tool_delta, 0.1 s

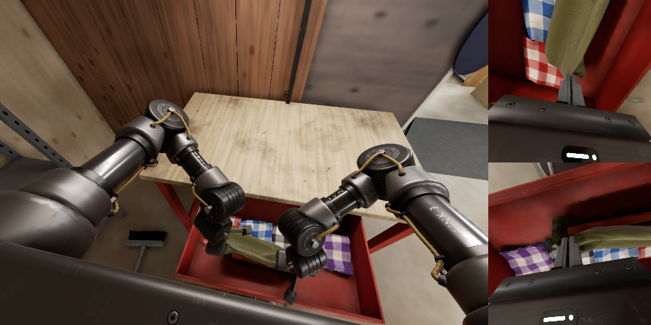R 149 689 121, 1 100 7, -98 0 18, 2. L -73 660 193, 2 100 8, -18 8 -98, 1. Base. Camera 1457, 0 77 64, 100 0 0

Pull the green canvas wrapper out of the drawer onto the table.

R487498490500497500498 L501486493503499500499 B500500500
